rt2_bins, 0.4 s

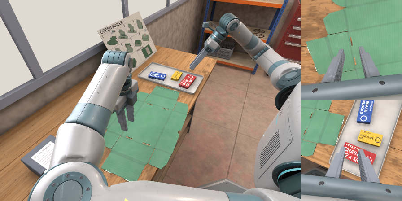R 503 -376 119, 44 30 -84, 24 -95 -21, 33. L 587 118 102, 0 -4 -100, 6 -100 4, 38. Base. Camera 294 458 606, 37 -65 -66, -87 -49 0

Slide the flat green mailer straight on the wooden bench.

0 156 175 112 105 172 120 240 109 172 118 126 128 132 239 128 128 128
